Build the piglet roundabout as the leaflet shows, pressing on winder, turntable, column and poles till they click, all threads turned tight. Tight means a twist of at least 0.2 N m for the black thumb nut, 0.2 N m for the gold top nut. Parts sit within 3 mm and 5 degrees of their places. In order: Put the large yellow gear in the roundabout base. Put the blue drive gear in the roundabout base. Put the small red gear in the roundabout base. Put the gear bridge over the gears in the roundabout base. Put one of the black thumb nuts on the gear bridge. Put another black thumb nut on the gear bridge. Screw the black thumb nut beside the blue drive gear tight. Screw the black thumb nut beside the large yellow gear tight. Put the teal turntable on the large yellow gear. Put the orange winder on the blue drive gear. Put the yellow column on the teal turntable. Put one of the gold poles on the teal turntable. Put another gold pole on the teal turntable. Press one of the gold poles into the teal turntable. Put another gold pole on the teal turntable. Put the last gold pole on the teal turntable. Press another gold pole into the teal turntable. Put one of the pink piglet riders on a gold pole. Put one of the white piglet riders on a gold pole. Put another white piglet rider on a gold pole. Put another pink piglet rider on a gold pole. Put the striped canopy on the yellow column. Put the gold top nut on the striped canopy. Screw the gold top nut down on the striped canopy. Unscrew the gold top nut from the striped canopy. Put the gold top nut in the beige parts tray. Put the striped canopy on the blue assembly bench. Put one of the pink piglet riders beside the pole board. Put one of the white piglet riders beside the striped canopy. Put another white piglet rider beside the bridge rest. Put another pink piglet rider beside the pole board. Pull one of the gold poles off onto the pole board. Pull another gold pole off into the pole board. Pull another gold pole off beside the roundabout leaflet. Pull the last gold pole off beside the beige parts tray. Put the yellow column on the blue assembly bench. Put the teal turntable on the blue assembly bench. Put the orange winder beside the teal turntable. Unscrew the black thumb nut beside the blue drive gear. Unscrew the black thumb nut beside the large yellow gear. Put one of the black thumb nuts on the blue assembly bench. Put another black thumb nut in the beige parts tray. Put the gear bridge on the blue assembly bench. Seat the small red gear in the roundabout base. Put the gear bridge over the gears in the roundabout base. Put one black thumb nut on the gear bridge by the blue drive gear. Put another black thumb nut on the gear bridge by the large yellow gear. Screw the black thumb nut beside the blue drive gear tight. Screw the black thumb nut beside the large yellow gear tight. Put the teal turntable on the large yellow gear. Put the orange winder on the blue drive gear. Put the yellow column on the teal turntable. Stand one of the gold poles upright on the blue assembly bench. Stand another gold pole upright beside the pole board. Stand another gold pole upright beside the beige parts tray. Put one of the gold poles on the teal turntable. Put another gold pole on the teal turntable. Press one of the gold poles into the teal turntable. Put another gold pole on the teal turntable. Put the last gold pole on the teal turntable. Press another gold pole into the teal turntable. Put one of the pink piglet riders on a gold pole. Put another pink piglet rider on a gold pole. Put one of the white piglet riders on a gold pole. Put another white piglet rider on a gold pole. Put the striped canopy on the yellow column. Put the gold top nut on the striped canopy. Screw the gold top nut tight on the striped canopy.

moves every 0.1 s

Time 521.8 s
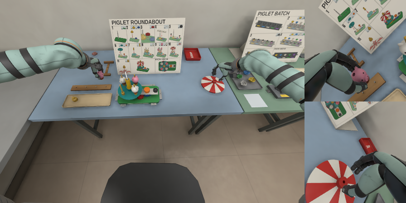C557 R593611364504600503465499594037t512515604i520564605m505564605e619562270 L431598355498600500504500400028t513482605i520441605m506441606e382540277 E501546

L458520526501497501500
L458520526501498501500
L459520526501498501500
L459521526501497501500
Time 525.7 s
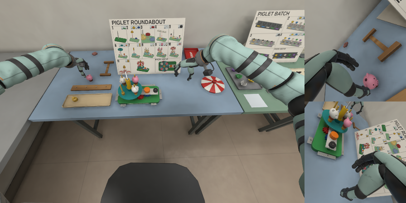C557 R535596349502600502415500552050t512508604i520570605m505571605e605561285 L401611374497600502511502401050t512492605i520430605m506429606e384550280 E501546

R451485487499483501500
R451485486500484501500
R451486486500484501500
R451487486499483500500
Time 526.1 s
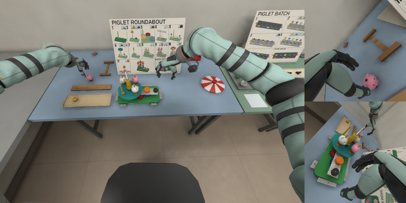C557 R513591343501600502404500529050t512508604i520570605m505571605e592559293 L401611374497600502511502401050t512493605i520429605m506429606e385550280 E501546

R450490486499483500500
R450494486500484501500
R450498485500484501500
R453501486500485501500
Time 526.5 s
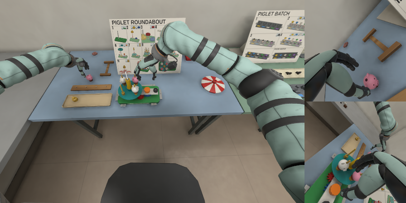C557 R490589337501600501400501503050t512508604i520570605m505571605e574558300 L401611374497600502511502401050t512493605i520429605m506429606e385550280 E501546

R464506489500488501500
R477509492500492500500
R489505495500496500500
hold
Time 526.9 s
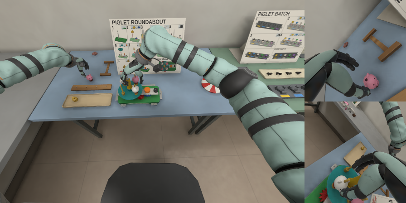C557 R478592334501600500401501490050t512508604i520570605m505571605e562560301 L401611374498600502511502401050t512493605i520429605m506429606e385550280 E501546

hold
hold
hold
R501499499
hold
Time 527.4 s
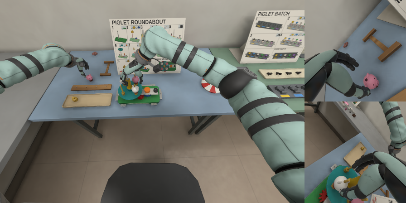C557 R478592334501600500401501490050t512508604i520570605m505571605e562560301 L401611374498600502511502401050t512493605i520429605m506429606e385550280 E501546

R502499499
hold
hold
hold
R501506499
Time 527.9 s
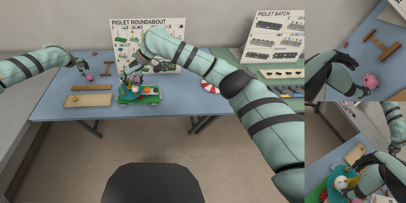C557 R478592334501600500401501490050t512508604i520570605m505571605e562560301 L401611374498600502511502401050t512493605i520429605m506429606e385550280 E501546

R501514500500500501500
R501518500
R501519499
R501515499
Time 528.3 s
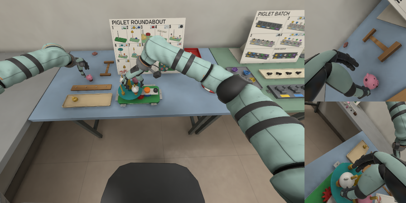C557 R478600335500600500401500490050t512508604i520570605m505571605e562565300 L401611374498600502511502401050t512493605i520429605m506429606e385550280 E501546

R501509499
R501504498
hold
hold
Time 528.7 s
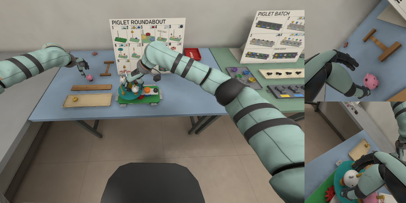C557 R478603335500600500401500490050t512508604i520570605m505571605e562567300 L401611374498600502511502401050t512493605i520429605m506429606e385550280 E501546

R501498499
hold
hold
hold
R501497498
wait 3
Rt500506500i500494500m500495500
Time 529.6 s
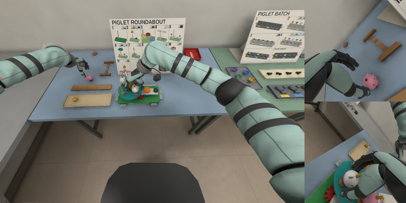C557 R478603334500600500401500490050t512508604i520570605m505571605e562567300 L401611374498600502511502401050t512493605i520429605m506429606e385550280 E501546

hold
Rt500506500m500495500
Rt500505500i500495500m500495500
Rt500504500i500496500m500495500
